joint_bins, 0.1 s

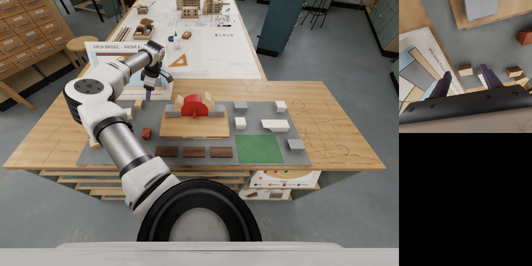R joints -49 100 107 68 93 85 71, 851 254 117, 0 35 -94, -100 0 0, 68. Torso joints 632. Base. Head 0 55. Camera 242 0 633, 57 0 -82, 0 -100 0

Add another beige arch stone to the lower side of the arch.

129 124 130 116 129 124 138 158 128 128 128 128 128 128
